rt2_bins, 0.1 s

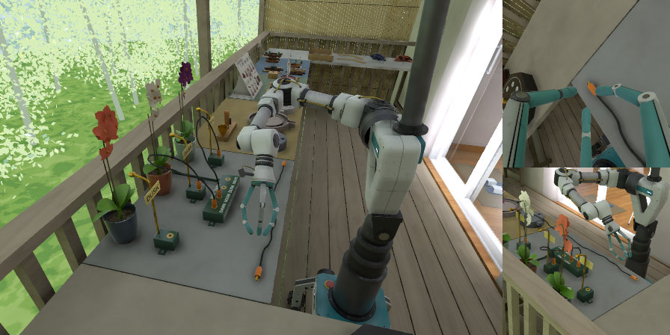R 400 174 119, -8 70 -71, 17 -69 -70, 34, tips 0 -24 199, 20 12 199, -21 12 199. Base. Camera 318 805 757, 15 -83 -54, -98 -20 4

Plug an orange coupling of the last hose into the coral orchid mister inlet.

0 126 133 117 133 131 124 205 128 128 128 128 128 128 128 128 128 128 128 128
